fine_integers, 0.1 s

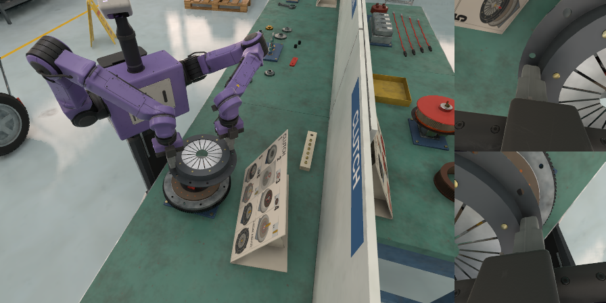R 404 -64 202, -2 -3 -100, -23 -97 3, 0. L 460 158 203, 0 3 -100, -23 -97 -3, 0. Base. Camera 1044 -258 927, -57 39 -73, 59 81 -2
40377,-6431,20151,30873,-3651,-179,0,45970,15810,20264,-30907,3627,58,0,0,0,0

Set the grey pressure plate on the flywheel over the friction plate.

40348,-8787,20036,31287,-3772,-43,0,45387,11530,20048,-31315,3726,-32,0,-2,0,0
